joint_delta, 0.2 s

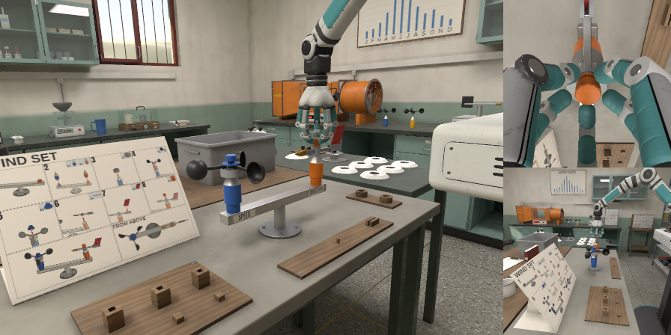R joints 13 36 90 0 53 -142, 636 -129 242, 0 0 -100, -64 77 0, 32, tips 0 -24 147, 23 -7 147, 14 19 146, -14 20 146, -23 -7 146. Torso joints 796. Base. Camera -9 616 380, 77 -60 -22, -62 -79 -3

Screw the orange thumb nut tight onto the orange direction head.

R499500501500500271497t500503500i498501500m499498500r501499501l502500500 B500500500
